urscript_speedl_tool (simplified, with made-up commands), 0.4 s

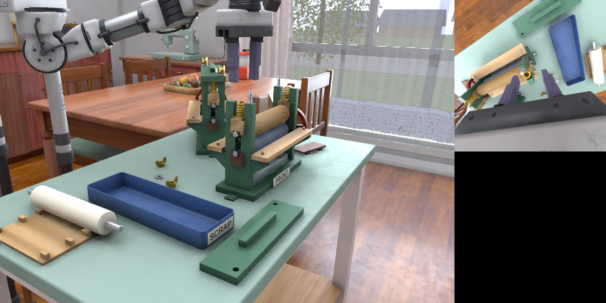R 35 106 766, 1 100 -1, -73 0 -68, 46. Base. Camera 1229, 0 33 94, 100 -1 0

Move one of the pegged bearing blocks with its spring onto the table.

speedl(in_tool([-0.040, -0.028, 0.122, 0.01, 0.00, -0.57]), a=5)
rq_move(148)
set_base([0.000, 0.000, 0.000])
